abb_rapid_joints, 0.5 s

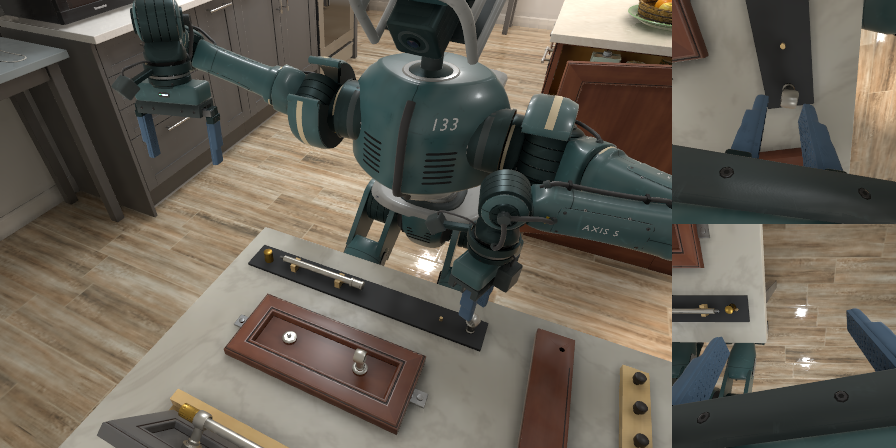R joints 152 73 -116 117 -62 106 -149, 335 -326 238, 13 4 -99, 24 -97 -1, 110. L joints 102 59 -90 138 102 -92 -30, 298 191 77, 0 0 -100, -94 34 0, 30. Torso joints 254. Base. Camera 785 215 627, -67 -37 -65, -47 88 -2
T_ROB_R: MoveAbsJ [152.2,73.2,-115.8,117.3,-62.3,105.6,-148.6], vmax, fine, tool0;
T_ROB_R: g_MoveTo 110.0;
T_ROB_L: MoveAbsJ [102.4,58.6,-89.8,137.9,102.2,-92.2,-30.0], vmax, fine, tool0;
T_ROB_L: g_MoveTo 29.9;
Set_torso [254.4];
Set_base [0.0,0.0,0.0];

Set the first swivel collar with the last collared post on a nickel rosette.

T_ROB_L: MoveAbsJ [102.4,59.9,-89.9,139.0,102.3,-92.4,-27.5], vmax, fine, tool0;
Set_base [0.1,0.2,0.0];
